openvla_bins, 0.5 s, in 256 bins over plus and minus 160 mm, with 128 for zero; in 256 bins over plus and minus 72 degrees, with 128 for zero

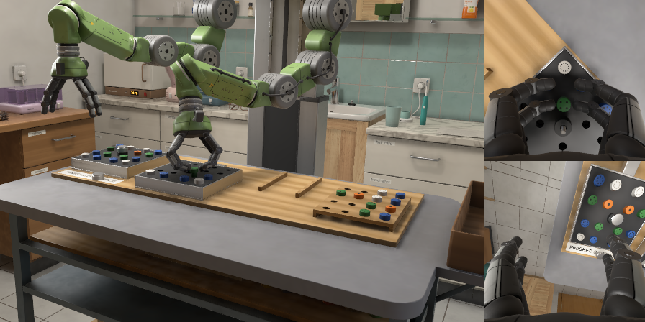R -479 -143 1428, -3 97 24, 97 8 -21, 126, tips 18 -74 147, 18 74 147, -18 74 147, -18 -74 147. L -114 27 1242, 8 99 -13, -95 4 -30, 25, tips 18 21 130, 18 -21 130, -18 -21 130, -18 21 130. Base. Camera 390, 3 -97 -24

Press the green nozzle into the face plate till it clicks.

128 128 128 128 128 128 255 128 128 128 128 128 128 128 128 128 128 128 128 129 117 124 128 128 128 31 128 124 128 128 132 128 128 132 128 128 124 128 128 128 128
